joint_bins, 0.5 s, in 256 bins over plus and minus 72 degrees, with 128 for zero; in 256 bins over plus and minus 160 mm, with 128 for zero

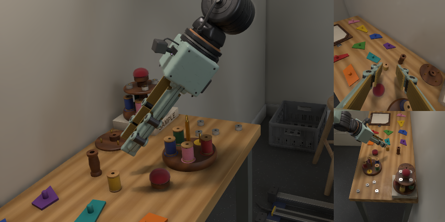R joints 31 59 88 -113 16 -50, 907 -635 117, 39 -53 -75, -80 -60 1, 48. Torso joints 160. Camera 1490 -179 487, -78 -48 -39, -49 87 -9

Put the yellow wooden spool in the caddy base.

128 137 114 141 126 114 69 128
